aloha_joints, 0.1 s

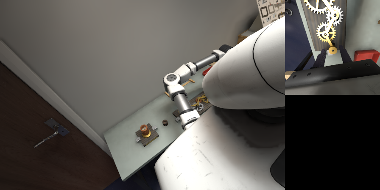R joints 18 96 87 87 84 93 160, 504 -499 65, -1 0 -100, 100 8 -1, 44. Torso joints 507. Base. Camera 148 202 746, 68 -26 -68, -56 -79 -26
[0.314, 1.671, 1.520, 1.526, 1.464, 1.623, 2.789, 0.40, 0.507, 0.000, 0.000, 0.000]

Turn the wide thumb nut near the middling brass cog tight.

[0.314, 1.671, 1.520, 1.525, 1.464, 1.624, 2.791, 0.40, 0.507, 0.000, 0.000, 0.000]
